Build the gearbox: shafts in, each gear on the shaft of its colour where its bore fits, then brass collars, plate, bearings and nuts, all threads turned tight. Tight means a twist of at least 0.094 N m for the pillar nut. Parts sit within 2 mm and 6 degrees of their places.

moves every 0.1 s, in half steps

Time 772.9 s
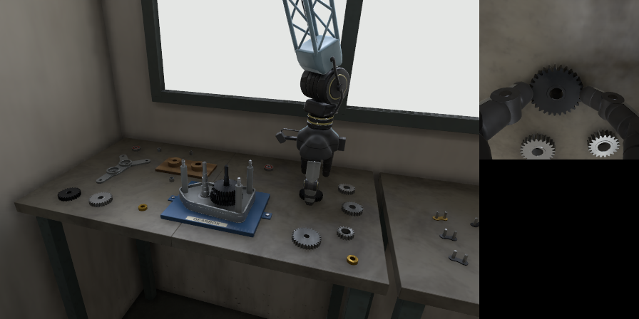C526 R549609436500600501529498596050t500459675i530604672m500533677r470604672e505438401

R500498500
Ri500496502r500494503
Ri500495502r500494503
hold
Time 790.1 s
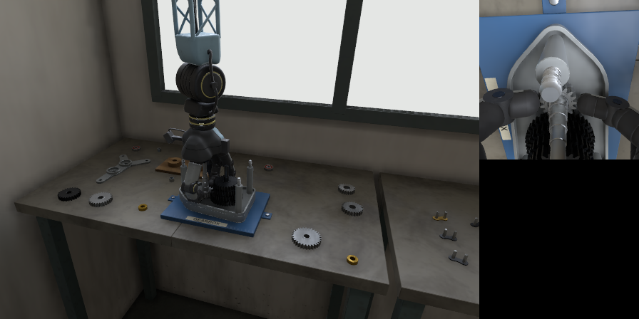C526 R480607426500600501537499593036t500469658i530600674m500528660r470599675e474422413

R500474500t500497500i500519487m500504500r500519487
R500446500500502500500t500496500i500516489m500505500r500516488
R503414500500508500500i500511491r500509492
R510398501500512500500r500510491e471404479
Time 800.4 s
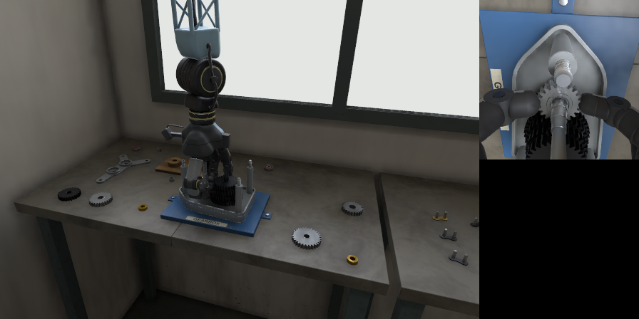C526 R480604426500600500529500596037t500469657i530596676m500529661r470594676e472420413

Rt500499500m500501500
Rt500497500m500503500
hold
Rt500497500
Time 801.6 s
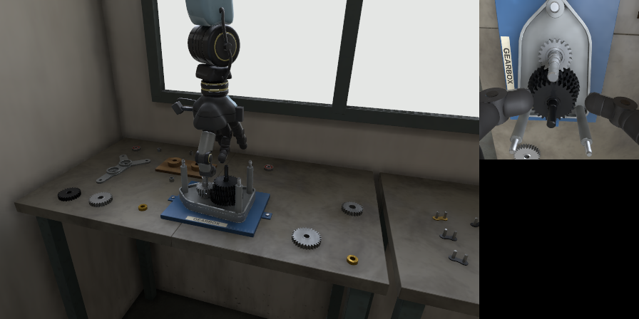C526 R489585426500600500529500596051t500462660i530624658m500537663r470623658e475403406

R585442496i500501499r500501499e526456472
R596470496e544484475
R604502492e557514482
R606522494e566532484
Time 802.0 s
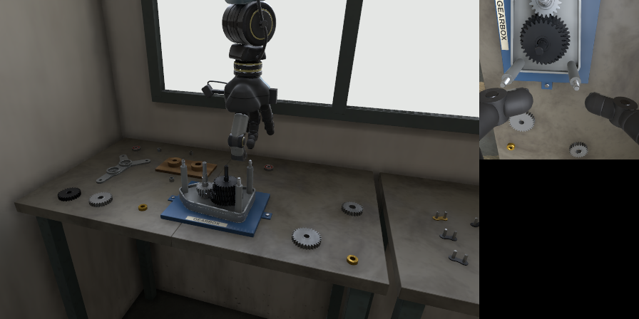C526 R505577425500600500529500596052t500461661i530624657m500537663r470624657e483398401

R603538494e567548489
R605544495501500499500e570552486
R603546494e567556486
R602546493503500500500e567560483
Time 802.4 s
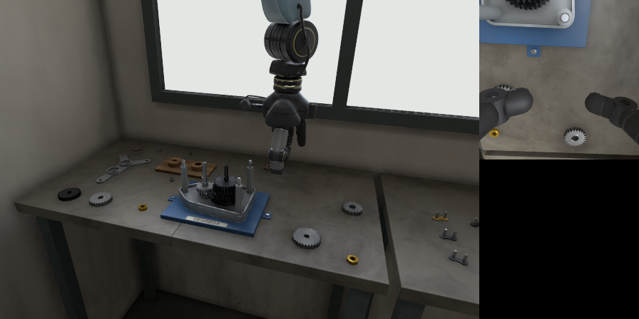C526 R529586424500600500529500596052t500461661i530624657m500537663r470624657e497409399

R600546494
R600546494
R602546495503500497500
R600546494
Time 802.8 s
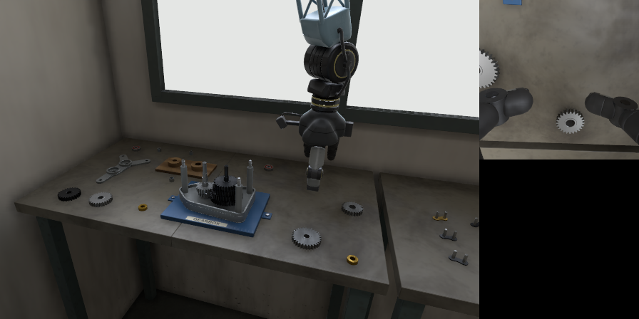C526 R549596423500600501529499596052t500461661i530624657m500537663r470624657e509422395

R600546494
R596544496
R579536496
R555526496
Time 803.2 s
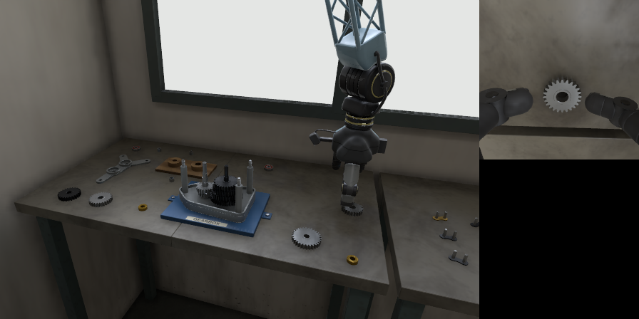C526 R568605422500600501529499596052t500461661i530624657m500537663r470624657e518436390

R528512499
hold
hold
hold
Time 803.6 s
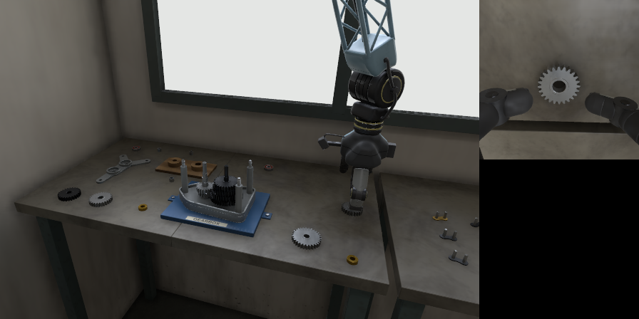C526 R572606422501600501529498596052t500461661i530624657m500537663r470624657e520438389

hold
R501514501
R501528501
R500534500
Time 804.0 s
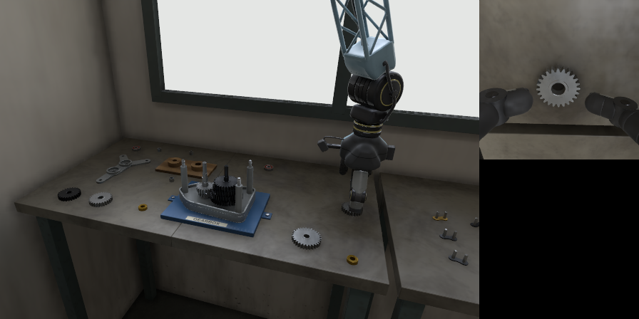C526 R572609422501600501529498596052t500461661i530624657m500537663r470624657e520441389

R501530501
R501526501
R499524499
R500514500
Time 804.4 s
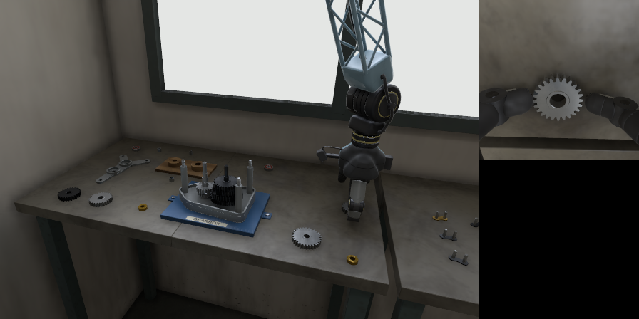C526 R572614422501600501529499596052t500462660i530624657m500537663r470624657e520447389

hold
hold
Rt500502498m500498497
Rt500505498m500495498
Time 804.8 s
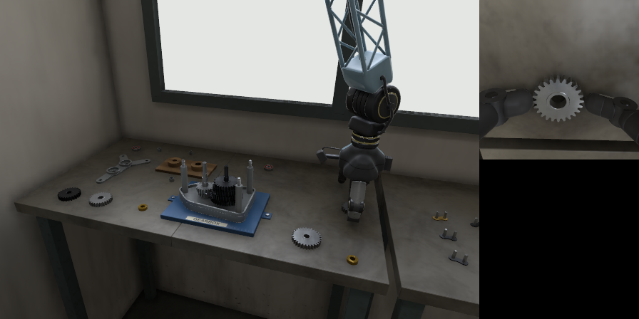C526 R572615422501600501529499596050t500462659i530624657m500535661r470624657e520447389

Rm500495498
Rt500504499m500495499
Rt500498501m500495499
Rt500499501i500499501
Rt500503501i500495504m500491497r500494505
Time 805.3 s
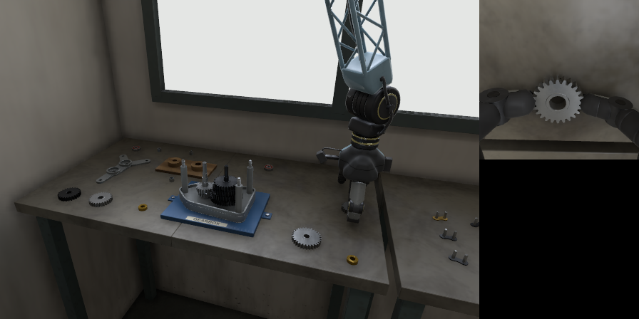C526 R572615422501600502529498596044t500464658i530624657m500531660r470624657e520447389

Rt500508499i500493506m500488495r500493506
Rt500508498i500493506m500487494r500493506
R500500500t500509496i500492506m500487495r500492506
R500496500i500492506r500492506
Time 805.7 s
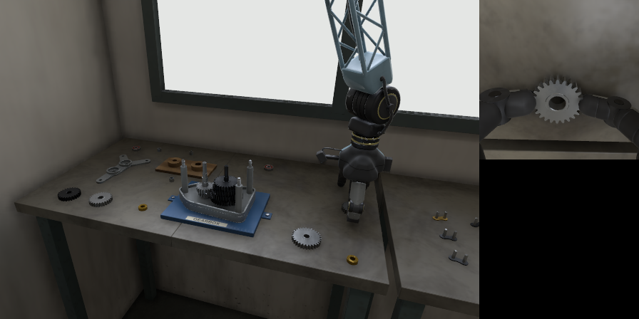C526 R572615422501600502529498596041t500465658i530616664m500529659r470616664e520447389

R500490500t500510496i500492506m500486496r500492506
R500486500i500492505r500492505
R500488500i500492505m500485495r500492505
Ri500492505r500492505
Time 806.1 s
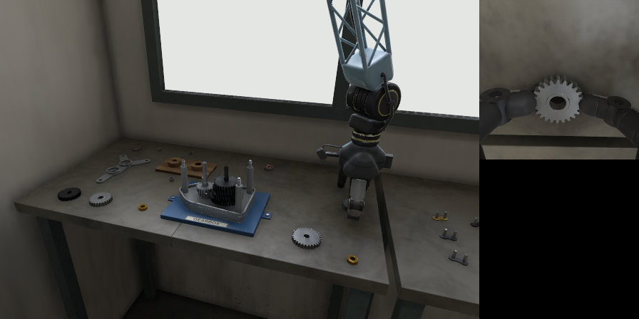C526 R572613422501600502529498596041t500466658i530607670m500530660r470607670e520445389

Ri500492505r500492505
hold
hold
R496488499
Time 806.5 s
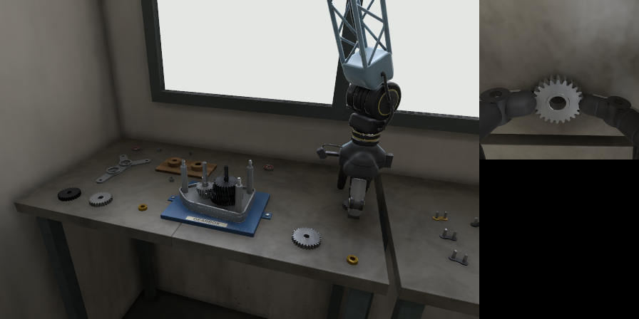C526 R572613422501600502529498596041t500466658i530602673m500530660r470602674e520445389

R489476501e492474506
R475468501e484462512
R460468502e479456514
R438462503e471446520
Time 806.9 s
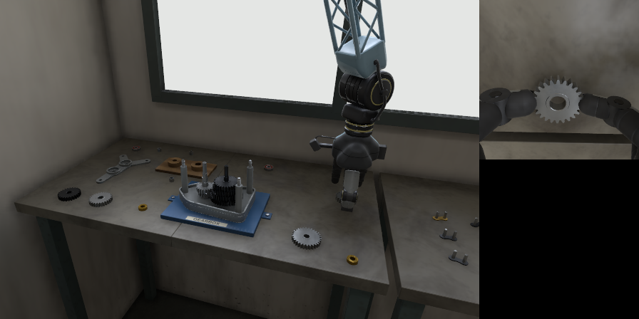C526 R566607422501600502529498596041t500466658i530600674m500530660r470600675e518438390

R420456505e461432522
R404452504e456426522
R401450504e453430522
R401450504e449430521
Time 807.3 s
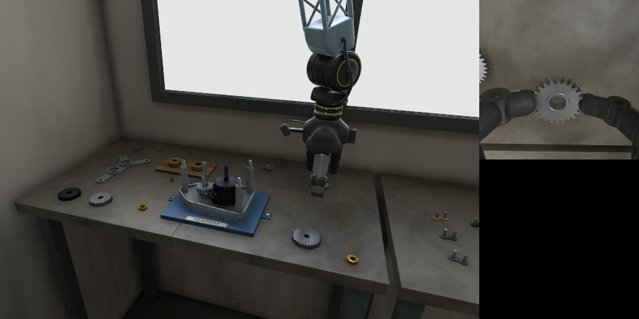C526 R550598423501600502529498596041t500466658i530600675m500530660r470600675e510424394

R403450506e446436521
R401452504e446440518
R402452503e441440517
R401452504e440444515
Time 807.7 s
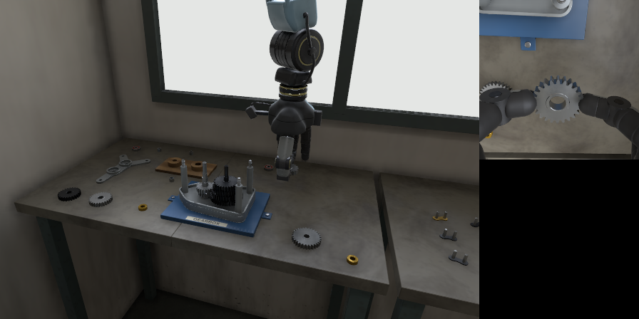C526 R527587424501600502529498596041t500466658i530600675m500530660r470600675e499410398

R400454506e436444514
R400456506e433450514
R398462505e429454516
R395474505e433466517
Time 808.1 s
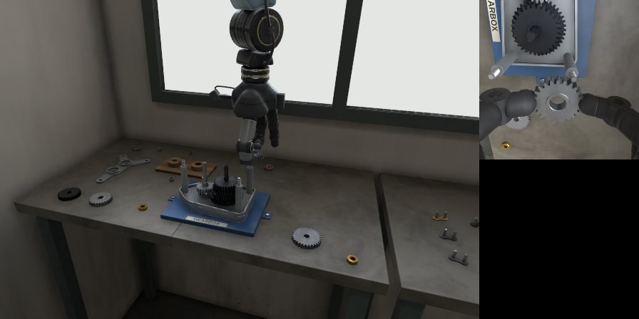C526 R507579425501600502529498596041t500466658i530600675m500530660r470600675e486399401

R394488503e434480519
R395504505e436496523
R400514506e440506524
R417518505e453512522
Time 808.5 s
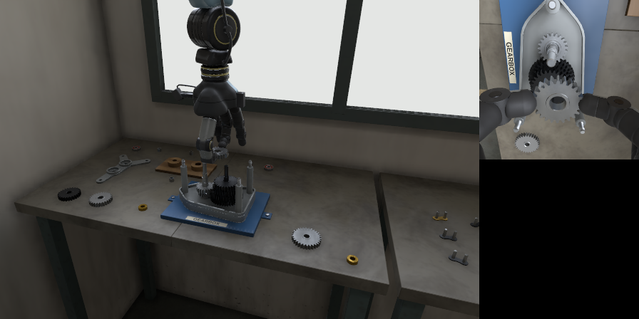C526 R488580426501600502529498596041t500466658i530600675m500530660r470600675e473397405

R442516501e467512516
R470508500e486506506
Re496502502
hold
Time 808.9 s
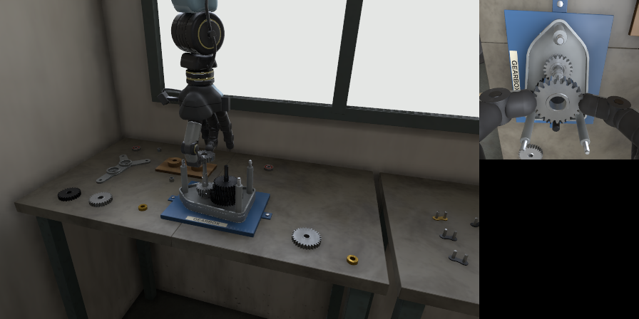C526 R480582426501600502529498596041t500466658i530600675m500530660r470600675e468399407

hold
hold
R500518500501498501500
R500538500
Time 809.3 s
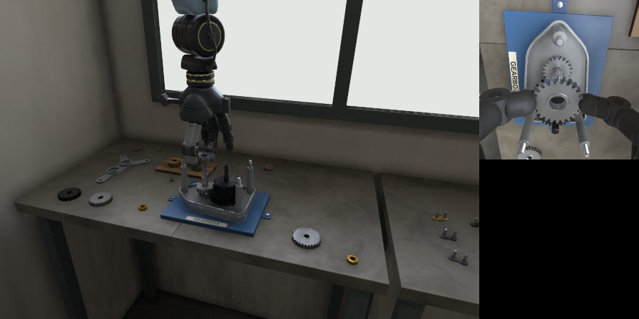C526 R480584426500600502528498596041t500466658i530600675m500529660r470600675e469400407

R500558500503498500500
R500564500
R499556499
R500542500500500500500
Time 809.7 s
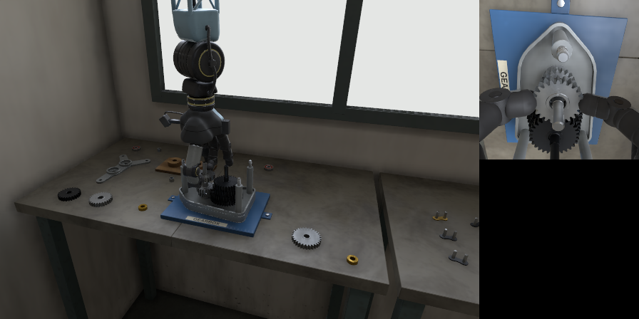C526 R480596427501600503528497596041t500466658i530600675m500529660r470600675e474411410

R501532499
R501526499
R501516499
hold
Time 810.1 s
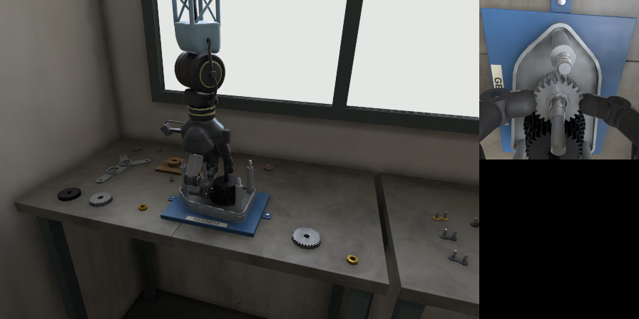C526 R480601427501600503528497596040t500466658i530600675m500530660r470600675e475417411

R500498500
hold
hold
Rt500505498m500492497
Rt500501500m500499500
